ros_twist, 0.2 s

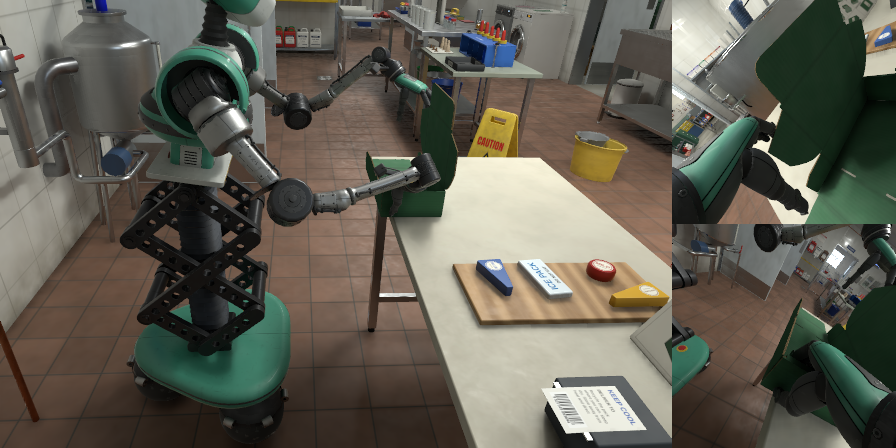R 515 -119 804, -13 17 -98, 1 99 17, 16, tips 15 34 123, 21 65 125, 4 65 124, -13 66 121, -27 65 109. L 638 184 969, 17 -11 -98, -83 52 -21, 96, tips 15 12 123, 21 -104 125, 4 -106 125, -12 -107 121, -28 -104 102. Base. Camera 249 -1263 1402, 9 87 -49, 100 -8 3

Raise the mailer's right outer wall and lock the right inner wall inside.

right_twist: {linear: {x: 0.003, y: -0.005, z: -0.002}, angular: {x: 0.13, y: 0.07, z: 0.00}}
right_gripper: {position: 0.000}
right_thumb: {thumb_x: 0.000, thumb_y: 0.007, thumb_z: -0.005}
right_index: {index_x: 0.000, index_y: -0.007, index_z: -0.003}
right_middle: {middle_x: 0.000, middle_y: -0.007, middle_z: -0.003}
right_ring: {ring_x: 0.000, ring_y: -0.006, ring_z: -0.002}
right_little: {little_x: 0.000, little_y: 0.000, little_z: 0.000}
left_twist: {linear: {x: 0.000, y: 0.000, z: 0.000}, angular: {x: 0.00, y: 0.00, z: 0.00}}
left_gripper: {position: 0.096}
left_thumb: {thumb_x: 0.000, thumb_y: 0.000, thumb_z: 0.000}
left_index: {index_x: 0.000, index_y: 0.000, index_z: 0.000}
left_middle: {middle_x: 0.000, middle_y: 0.000, middle_z: 0.000}
left_ring: {ring_x: 0.000, ring_y: 0.000, ring_z: 0.000}
left_little: {little_x: 0.000, little_y: 0.000, little_z: 0.000}
cmd_vel: {linear: {x: 0.000, y: 0.000}, angular: {z: 0.00}}
